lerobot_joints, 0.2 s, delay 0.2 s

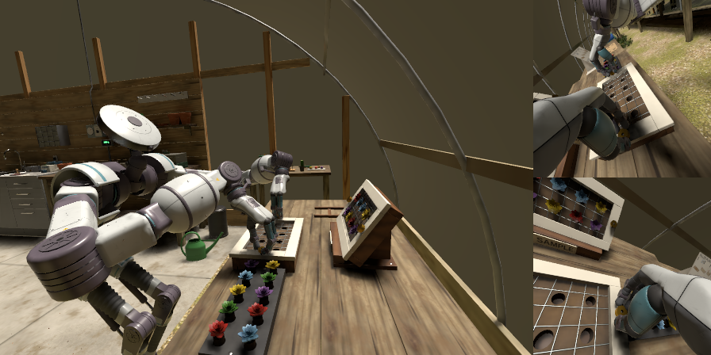R joints 115 48 -70 117 51 -103 85, 751 -193 84, 0 0 -100, 89 -45 0, 18, tips 20 39 153, 34 77 154, 8 78 154. L joints 106 44 -56 97 100 -80 -35, 752 129 86, 1 -1 -100, -10 99 -1, 17, tips 22 -39 153, 34 -76 154, 8 -78 155. Torso joints 291. Base. Camera 950 -925 445, -22 96 -18, 98 21 -6
{"right_j1.pos": 114.8, "right_j2.pos": 48.0, "right_j3.pos": -70.4, "right_j4.pos": 116.7, "right_j5.pos": 50.7, "right_j6.pos": -103.0, "right_j7.pos": 84.9, "right_grip.pos": 15, "right_thumb_x.pos": 20.1, "right_thumb_y.pos": 38.8, "right_thumb_z.pos": 153.2, "right_index_x.pos": 33.9, "right_index_y.pos": 77.1, "right_index_z.pos": 154.2, "right_middle_x.pos": 8.5, "right_middle_y.pos": 78.1, "right_middle_z.pos": 153.8, "left_j1.pos": 106.0, "left_j2.pos": 44.1, "left_j3.pos": -55.7, "left_j4.pos": 97.0, "left_j5.pos": 99.5, "left_j6.pos": -80.5, "left_j7.pos": -35.5, "left_grip.pos": 15, "left_thumb_x.pos": 22.3, "left_thumb_y.pos": -39.4, "left_thumb_z.pos": 152.9, "left_index_x.pos": 33.9, "left_index_y.pos": -76.4, "left_index_z.pos": 154.2, "left_middle_x.pos": 8.3, "left_middle_y.pos": -77.9, "left_middle_z.pos": 154.7, "t1.pos": 291.3, "forward.pos": 0.0, "left.pos": 0.0, "turn_left.pos": 0.0}

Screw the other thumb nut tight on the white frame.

{"right_j1.pos": 114.6, "right_j2.pos": 56.1, "right_j3.pos": -70.4, "right_j4.pos": 116.0, "right_j5.pos": 62.5, "right_j6.pos": -76.5, "right_j7.pos": 46.5, "right_grip.pos": 22, "right_thumb_x.pos": 20.0, "right_thumb_y.pos": 33.8, "right_thumb_z.pos": 153.3, "right_index_x.pos": 33.8, "right_index_y.pos": 82.3, "right_index_z.pos": 154.4, "right_middle_x.pos": 8.3, "right_middle_y.pos": 82.6, "right_middle_z.pos": 153.4, "left_j1.pos": 105.0, "left_j2.pos": 48.7, "left_j3.pos": -57.2, "left_j4.pos": 109.9, "left_j5.pos": 75.4, "left_j6.pos": -73.6, "left_j7.pos": 10.8, "left_grip.pos": 20, "left_thumb_x.pos": 22.0, "left_thumb_y.pos": -36.0, "left_thumb_z.pos": 152.8, "left_index_x.pos": 33.9, "left_index_y.pos": -81.3, "left_index_z.pos": 154.2, "left_middle_x.pos": 8.4, "left_middle_y.pos": -83.4, "left_middle_z.pos": 154.8, "t1.pos": 292.2, "forward.pos": 0.1, "left.pos": 0.0, "turn_left.pos": 0.0}
